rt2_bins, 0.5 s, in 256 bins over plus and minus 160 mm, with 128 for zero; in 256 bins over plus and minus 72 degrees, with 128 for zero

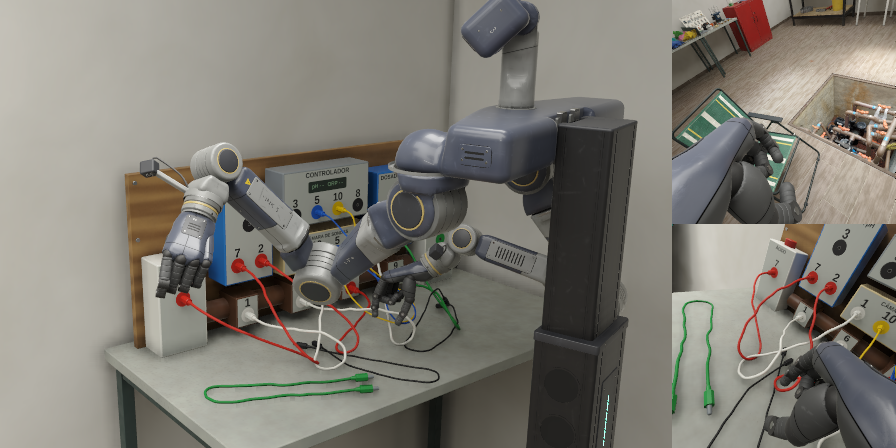R 339 -95 117, 10 32 -94, 97 16 16, 24, tips 14 21 126, 15 76 127, 6 44 75, -10 40 66, -21 39 60. L 397 499 323, 27 24 -93, 67 -74 0, 13, tips 17 -27 106, 17 -67 107, 6 -43 74, -10 -40 66, -22 -39 60. Base. Camera -540 1322 769, 57 -78 -26, -81 -59 1

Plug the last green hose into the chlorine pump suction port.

0 128 128 128 128 128 128 67 129 112 125 129 142 124 128 128 128 128 128 128 128 128 128 128 128 128 128 128 128 221 128 128 128 128 128 128 128 128 128 128 128 128 128 128 128 128 128 128
